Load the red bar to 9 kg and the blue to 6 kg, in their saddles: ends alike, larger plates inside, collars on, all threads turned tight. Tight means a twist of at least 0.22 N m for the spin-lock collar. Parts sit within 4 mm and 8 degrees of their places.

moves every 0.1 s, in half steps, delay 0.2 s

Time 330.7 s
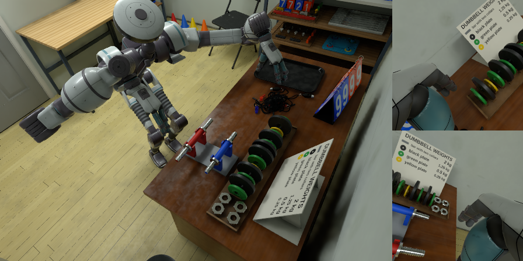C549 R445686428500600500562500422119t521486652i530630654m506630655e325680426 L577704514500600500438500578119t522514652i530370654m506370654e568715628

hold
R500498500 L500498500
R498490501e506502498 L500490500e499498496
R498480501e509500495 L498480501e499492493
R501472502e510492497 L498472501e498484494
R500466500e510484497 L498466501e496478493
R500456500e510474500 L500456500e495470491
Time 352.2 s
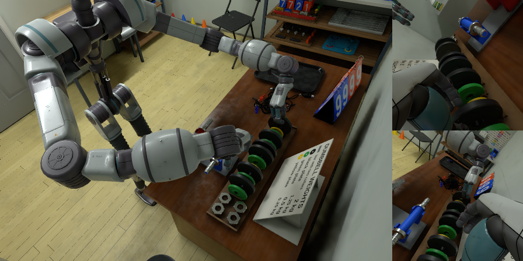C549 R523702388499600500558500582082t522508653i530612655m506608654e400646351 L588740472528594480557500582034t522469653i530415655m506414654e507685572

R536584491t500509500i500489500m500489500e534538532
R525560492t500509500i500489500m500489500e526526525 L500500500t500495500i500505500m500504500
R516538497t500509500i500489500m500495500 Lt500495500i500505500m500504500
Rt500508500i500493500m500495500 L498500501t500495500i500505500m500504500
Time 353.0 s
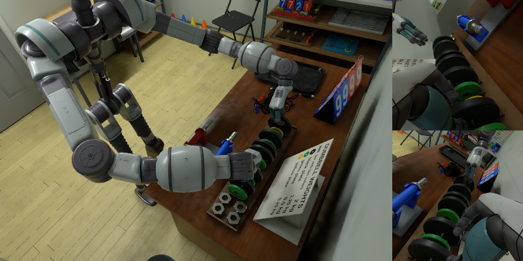C549 R533726386500600500558500582037t522529653i530588655m506586655e411657360 L588742472528594480557500582015t522459654i530425655m506423654e506686572

Ri501500500 Lm500505500
Lm500505500
R500500500t500499500m500501500 Lt501484495i500510497m500503498
Lt503470489i500519494m500507496
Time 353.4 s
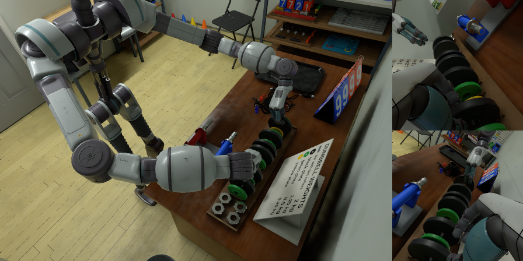C549 R533726386500600500558500582033t522531653i530585654m506585654e410657360 L588742472528594480557500582014t521461654i530426654m506427655e506686572

Ri499500500 Lt505460482i499525490m501511493
Lt505462483m501512494
hold
Li503525490
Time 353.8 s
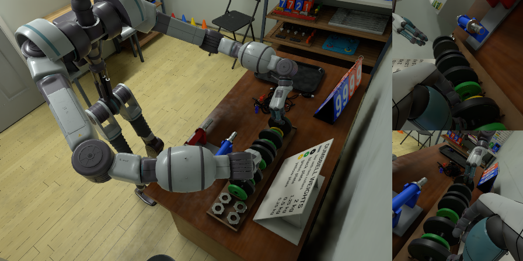C549 R533726386500600500558500582034t522531653i530585655m506586654e411657360 L588743472528594480557500582009t521458653i527428654m506427654e506686572

hold
L500488500
L500476500
L500456500500500500500
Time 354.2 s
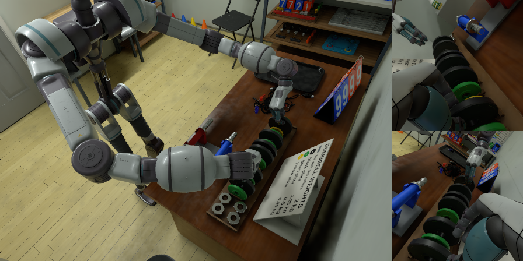C549 R533726386500600500558500582034t522531653i529585655m506586654e410657360 L588743472528594480557500582009t520458653i524428654m506428654e506686572

L500434500
L489418501
L473408504t505463483i504526488m500510495
L451408504
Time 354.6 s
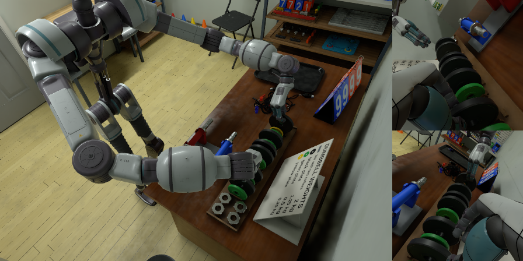C549 R534726386500600500558500582034t522531653i529585655m506586654e410657360 L589734472527594480558501582009t521458653i525428654m507428653e508683574

L433418504
L411446506t500462483i494522490m500512494e482488563
L400470505e476494565
L397500504e470502562
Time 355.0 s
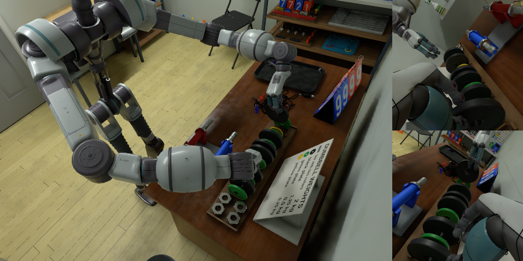C549 R533726386500600500558500582034t522531653i529585655m506586654e411657360 L580719472528594480557500582010t524459653i537430654m506426654e507680581

L402524504t504463484i500525489e467510554
L409546505e466516548
L417558503e467518541
L430562503e469518531
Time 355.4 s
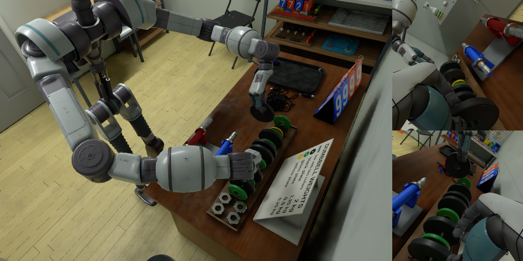C549 R533726386500600500558500582034t522531653i529585655m506586654e410657360 L560719473528594481557500582009t520458653i527428654m506428653e501680593

L445554502e473516522
L463538502e480512514
L474526502500500500500i501526488m501510496e488508508
L487508500e496502504
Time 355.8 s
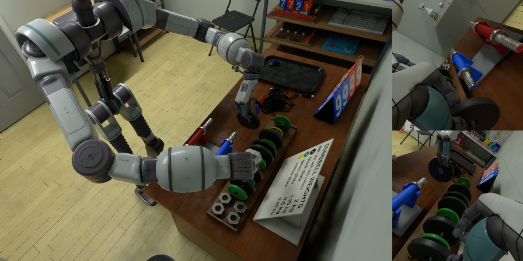C549 R533726386500600500558500582034t522531653i529585655m506586654e410657360 L546732473528594480557500582009t521458653i528428654m506428653e495684600

Le501498502
Li498524489m500511495
hold
L498490501
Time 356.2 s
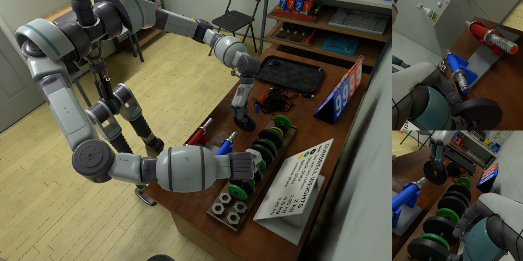C549 R533726386500600500558500582034t522531653i529585655m506586654e410657360 L543736473528594480557500582010t522458653i532429654m507427654e493686601

Lt503461483i489518492m500513494
L496490502
R498498501 Lt506461483i491519491
Li498524488
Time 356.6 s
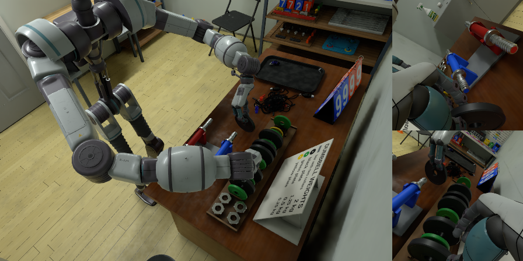C549 R533726386500600500558500582034t522531653i529585655m506586654e410657360 L543736473528594480557500582010t520459653i538432654m506425654e493686601

hold
hold
R492502506 L487494495498498501500
R486508512502500499500 L475498490
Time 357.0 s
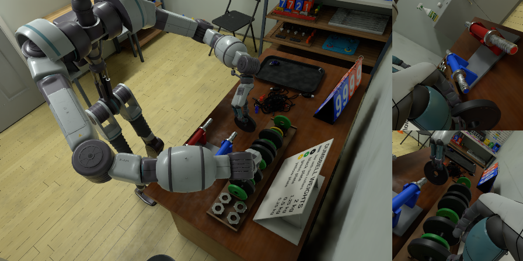C549 R533726386500600500558500582034t522531653i529585655m506586654e410657360 L543736474528594480557500582010t519458653i530429654m505427654e493686601

R477522520 L462500477495496503500
R475532521 L456500466493496504500
R483536515499502498500 L456496457493498504500
R494534505 L465492457
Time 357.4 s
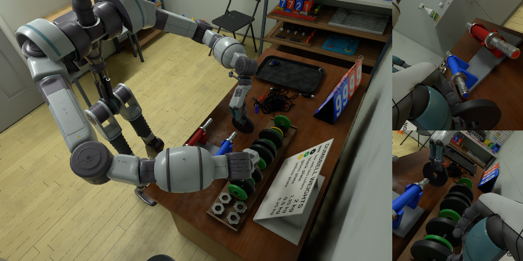C549 R530729389500600501558500582034t522531653i529585655m506586654e407660359 L538738470526594478556504583010t520458653i530429654m506427654e491689601

R498536501500500500500e504512507 L476490465
R498536501e506510508 L481492476500500500500t508463483i499525488m501511495
R498528501 L486494485
R498518501t500501500i500499500m500498500 L487492487498500501500
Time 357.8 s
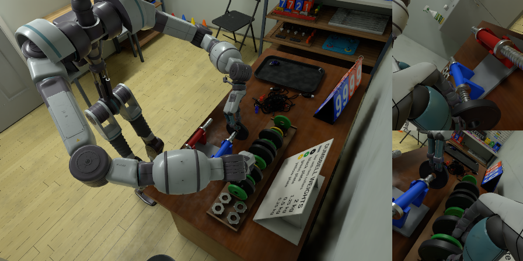C549 R529736390500600500558499581034t522531653i529585655m506586654e406663360 L532738462525594476555506583010t520458653i530429654m506427654e491692597

R498508501t500505500i500495500m500495500 L488492488495500503500
L487492487492500506500
R498500501t500504500i500495500m500495500 L482494482492500506500
Rt500504500i500495500m500495500 L479494475
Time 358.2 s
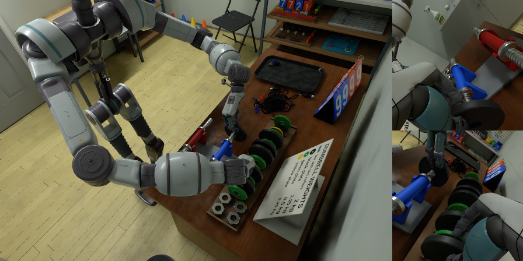C549 R529741390500600500558500581031t522532653i529584655m506584654e407664361 L530738459525594475555507583010t522459653i536431654m506427654e491693595

Ri500495500m500495500 L473494469
Rt500504500i500495500m500495500 L472492465
Rt500504500i500495500m500495500 L473492469502500499500
Rt499504500i500495500m500495500 L479492475504500498500t507462483i493524488
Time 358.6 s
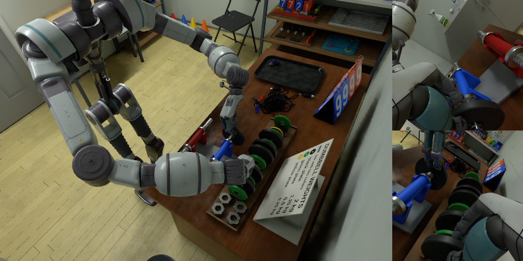C549 R529741390500600500558500581019t522537653i529577655m506577654e407664361 L526738454523593472554512583010t522459653i536431654m506427654e490696592

Rt499499500i500495500m500498500 L482492482504500498500
Rt500507498i500495498m500498499 L487500487504500498500t505471489i495521491m500509496
Rt502522492i500487494m500493496 L495498494504500498500t501490497i504509497m500502499
Rt504536485i500479490m500489494 L496498497t499500500i508501500m500498501
